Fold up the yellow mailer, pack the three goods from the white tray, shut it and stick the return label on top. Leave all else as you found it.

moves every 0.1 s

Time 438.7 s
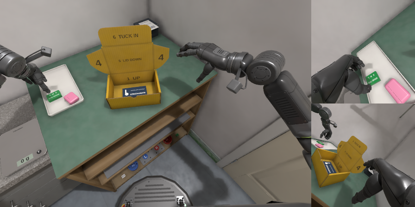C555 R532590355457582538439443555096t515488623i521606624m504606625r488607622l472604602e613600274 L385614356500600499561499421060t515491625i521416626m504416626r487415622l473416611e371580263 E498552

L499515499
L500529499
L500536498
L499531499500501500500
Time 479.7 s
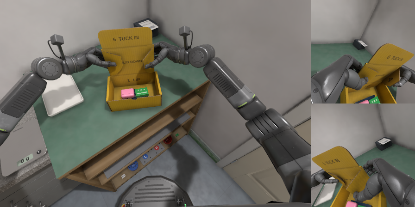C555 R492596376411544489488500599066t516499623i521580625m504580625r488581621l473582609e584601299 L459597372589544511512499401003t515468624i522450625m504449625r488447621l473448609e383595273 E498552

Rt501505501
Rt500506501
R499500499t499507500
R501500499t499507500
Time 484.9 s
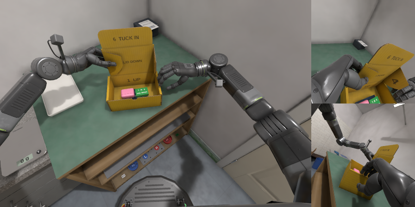C555 R511615356431570484429429497031t515524624i521570626m504570625r488571621l473572609e589600297 L459596372589544511512499401003t515468624i522450625m505450624r487449621l473448609e383595273 E498552

R498512499
R499513498
R499512498500500499500
Rm500495501
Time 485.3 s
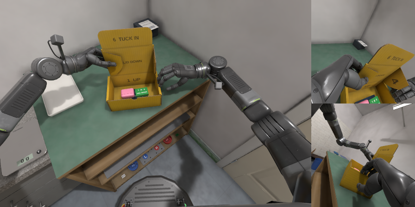C555 R511617356429569485431428496034t515524624i521571626m504575625r487573622l473572609e587601297 L458597372589544511512500401003t515468624i522450625m505450624r487448621l473448609e383595273 E498552

Rm500493500 Lm500508495
Rm500492500r500497500
Rm500491500
Ri500498499m500490499r500496499 Lt500493498i499504499m500504498
Rm500489499 Lt500499500i500499500m501500500
Rr500499500 Lt500501500m500499500r500499500l500499500
Ri500499500m500488499 Lt500501500i500498500m500498500r500498500l500498500
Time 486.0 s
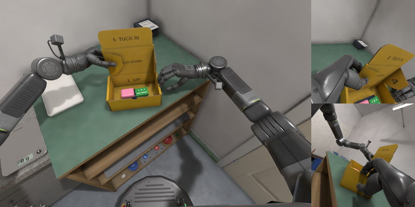C555 R511617356428568485432427496033t515523624i521570625m504574626r487569621l473572609e587601297 L458596372589544511512500401006t515469624i522449625m505449625r487448621l473448609e383595273 E498552

Rm500487498r500501500 Lt500502500i500498500m500498500r500497500l500497500
Rm500486498r500501500 Lt500502500i500497500m500497500r500496500l500496500
Ri500501500 Lt500507499i500486500m500488500r500488501l500491500
Rm500485497 Lt501513499i501480499m500484500r500483501l499485501
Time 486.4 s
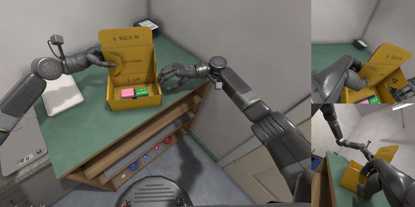C555 R511616356428568485432427496033t515523624i521569625m504574626r487570621l473572609e587601297 L459596372589544511512500401015t514474624i522443625m505443625r487442621l473443609e383595273 E498552

Rm500485497 Lt501520499i500479500m500481501r500480501l500480501
Rm500484496 Lt501521499i499484500m499485501r500487500l500486501
Lt501517498m499489500r500490500l501487499
Rm500483496 Lt501510499l500492499
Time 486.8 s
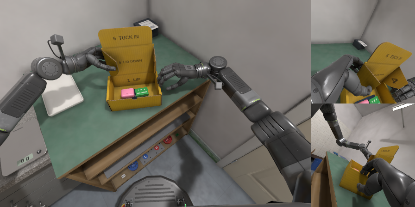C555 R511616356428568485432427496033t515523624i521570625m504573626r487570622l473572609e587601297 L459596372589544511512500401061t515497623i521421625m504423625r487422622l472423610e383595273 E498552

Rm500483496 Lt502504500
Rm500482496 Lt502499501
Lt500495501
Rm501482495 Lt499494501
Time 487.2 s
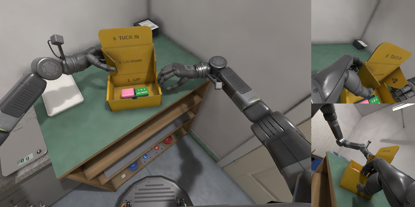C555 R511616356428568485432427495033t515523624i521570625m503572626r487570622l473572609e587601297 L459596372589544511512500401065t517500623i521420625m504420625r487419622l472417609e383595273 E498552

Rm501482495 L498501500t499493500
Rm501481494 L497501499t499493500
L496502499t499494500
L495502499t500495500
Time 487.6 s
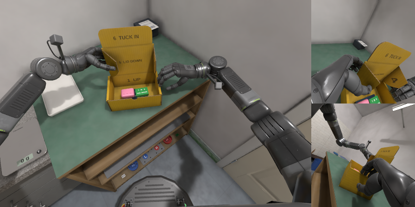C555 R511616356428568485432427495032t515523624i521570625m504572626r487570622l473572609e587601297 L458596371589544511512500401058t515493624i521420625m504420625r487419622l472417609e383595273 E498552

Rm500481494 L495502499500499500500t500496501
L496501498
Rm501480494 L496501498
L496502498
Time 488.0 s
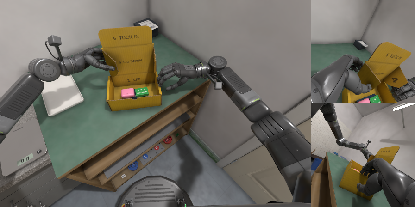C555 R511616356428568485432427495032t515523624i521570625m503572626r487570622l473572609e587601297 L457596371589544512513500401055t515490624i521420625m504420625r487419622l472417609e382595272 E498552

Rm501480493 L494502496500496500500
L491502491500491500500
Rm500479493 L486501486500486500500t500501500
L484502484499483500500
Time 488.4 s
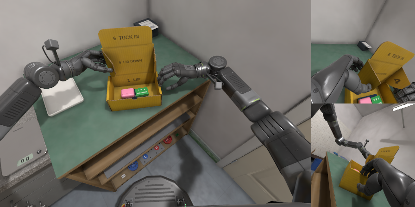C555 R511616356428568485432427495032t515523624i521570625m504571625r487570622l473572609e587601297 L454597367587545521524500403054t515489625i521420625m504420625r487419622l472417609e379594266 E498552

L481501485500480499500
L479501489500477499500t499500500
L479501490500476500500t500498500
L481499489500476500500t500497500
